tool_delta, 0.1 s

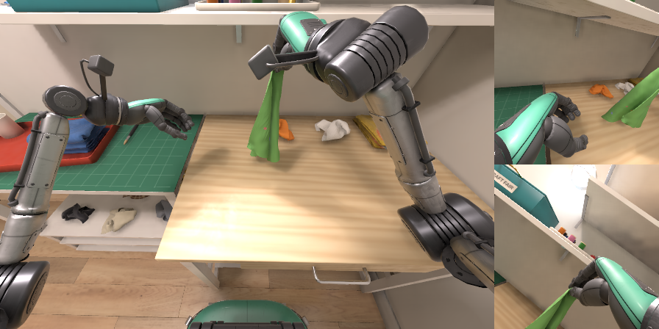R 66 111 393, -14 70 70, -14 -71 69, 0, tips 15 44 124, 22 51 126, 5 49 125, -13 47 122, -28 49 109. L -168 263 377, 71 70 -4, -6 1 -100, 38, tips 15 -20 124, 21 -73 125, 4 -73 125, -12 -74 122, -27 -75 109. Base. Head 0 36. Camera 457, 0 73 68, 100 0 0

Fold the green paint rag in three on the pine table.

R500500500500500500500t504531484i497483492m500490495r500501500l500500500 L500500500500500500499t500500500i500501500m500500500r500500500l500500500 B500500500
